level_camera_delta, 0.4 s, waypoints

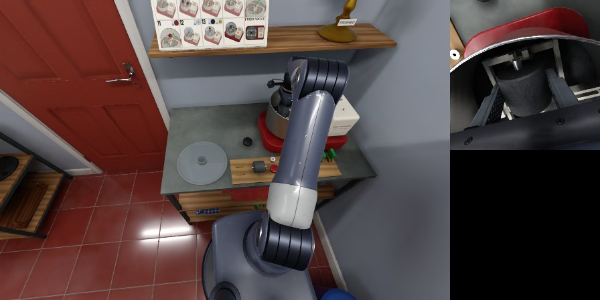R 278 586 641, -1 100 -1, -9 1 100, 57. Base. Camera 773, 0 82 57, 100 0 0

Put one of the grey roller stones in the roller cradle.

R500509500500500499489
